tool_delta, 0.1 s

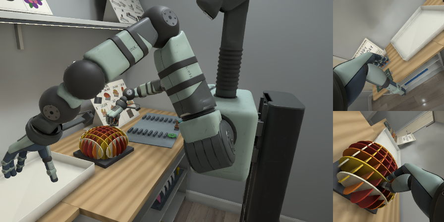R -269 484 1155, -19 98 -2, -58 -13 -80, 0, tips 14 34 105, 14 44 106, 6 38 52, -8 37 47. L -279 309 454, 0 100 0, 96 0 -27, 81, tips 13 10 103, 18 -89 104, 3 -89 105, -11 -90 102. Base. Camera 607, 1 31 95, 100 -4 0

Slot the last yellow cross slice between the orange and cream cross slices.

R500499503t503510497i501491496m500500500r500500500 L500500500 B500500500
